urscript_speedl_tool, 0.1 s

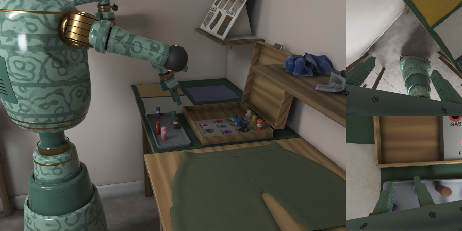R 12 531 1467, 33 94 13, 37 0 -93, 38. L -350 290 1806, 0 100 0, 72 0 -70, 110. Base. Camera 630, 0 38 92, 100 1 0

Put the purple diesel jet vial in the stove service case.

speedl(in_tool([-0.129, -0.119, -0.042, 0.02, 0.03, -0.06]), a=5) # right
rq_move(167) # right
speedl(in_tool([0.000, 0.000, 0.000, 0.00, 0.00, 0.00]), a=5) # left
rq_move(0) # left
set_base([0.000, 0.000, 0.00])
